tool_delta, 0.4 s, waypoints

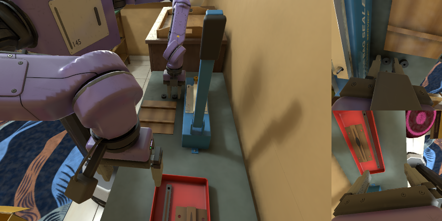R -80 328 170, 0 100 0, -99 0 12, 94. L 21 503 661, -1 100 0, -99 -1 12, 35. Base. Camera 524, -3 67 74, 100 4 0

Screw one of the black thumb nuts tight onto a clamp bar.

R500500500 L500500507500500500500 B500500500
